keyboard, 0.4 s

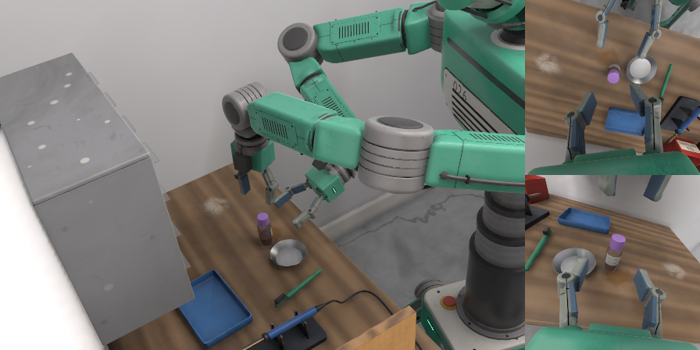R -61 877 978, -83 33 -46, -49 -2 87, 70. L -115 786 948, -5 100 2, 83 5 -56, 53. Camera 1695, -8 61 79, 99 13 0

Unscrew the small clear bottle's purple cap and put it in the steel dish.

R> a1 f7 s2 k1 e1 L> d1 f4 w3 k1 e5 l2
